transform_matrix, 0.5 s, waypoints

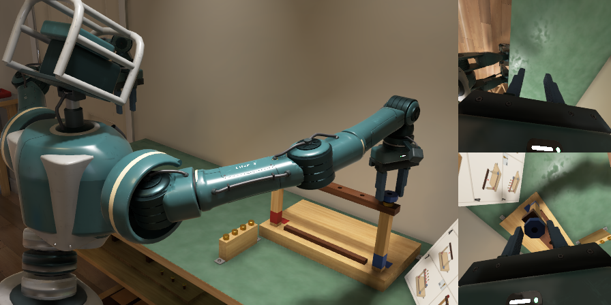R 572 -476 254, 1 0 -100, -91 42 -1, 49. L 400 331 334, -1 1 -100, 100 -2 -1, 39. Base. Camera -477 -886 764, 70 62 -36, 67 -74 2
right matrix: -0.424 -0.906 0.008 0.572 -0.906 0.424 -0.003 -0.476 0.000 -0.009 -1.000 0.254; gripper: 0.049
left matrix: 0.023 1.000 -0.005 0.400 1.000 -0.023 0.008 0.331 0.007 -0.006 -1.000 0.334; gripper: 0.039
base: 0.000 0.000 0.000

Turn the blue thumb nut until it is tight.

right matrix: 0.643 -0.766 0.004 0.572 -0.766 -0.643 -0.001 -0.477 0.003 -0.002 -1.000 0.254
left matrix: 0.023 1.000 -0.005 0.400 1.000 -0.023 0.008 0.331 0.008 -0.006 -1.000 0.335
